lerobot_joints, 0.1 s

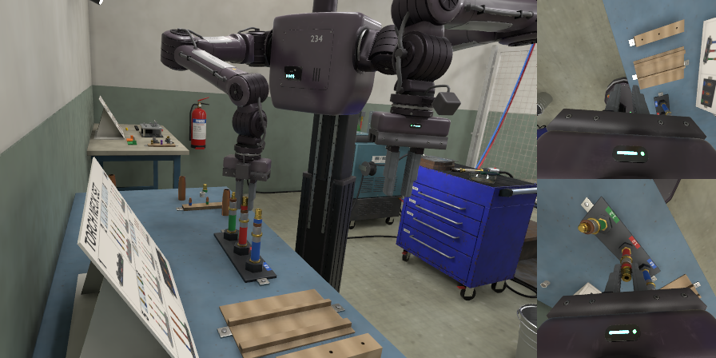R joints 84 10 -107 98 -73 -9 153, 379 17 139, 0 0 -100, -42 91 0, 18. L joints 120 70 -123 101 -84 9 -23, 449 400 286, 0 0 -100, 63 -78 0, 20. Torso joints 828. Base. Camera 1042 561 434, -79 -57 -25, -60 80 8
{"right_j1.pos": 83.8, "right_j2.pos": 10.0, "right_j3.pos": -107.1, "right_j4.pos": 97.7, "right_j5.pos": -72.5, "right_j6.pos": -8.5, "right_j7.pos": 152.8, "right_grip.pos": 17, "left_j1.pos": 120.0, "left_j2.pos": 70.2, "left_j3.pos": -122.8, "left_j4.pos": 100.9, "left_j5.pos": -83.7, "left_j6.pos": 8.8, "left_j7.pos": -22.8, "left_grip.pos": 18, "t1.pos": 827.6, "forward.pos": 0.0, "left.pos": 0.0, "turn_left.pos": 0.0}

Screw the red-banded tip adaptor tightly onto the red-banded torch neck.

{"right_j1.pos": 83.8, "right_j2.pos": 10.0, "right_j3.pos": -107.0, "right_j4.pos": 97.7, "right_j5.pos": -72.7, "right_j6.pos": -8.5, "right_j7.pos": 153.2, "right_grip.pos": 26, "left_j1.pos": 120.1, "left_j2.pos": 70.2, "left_j3.pos": -122.8, "left_j4.pos": 100.9, "left_j5.pos": -83.7, "left_j6.pos": 8.8, "left_j7.pos": -22.8, "left_grip.pos": 18, "t1.pos": 827.7, "forward.pos": 0.0, "left.pos": 0.0, "turn_left.pos": 0.0}
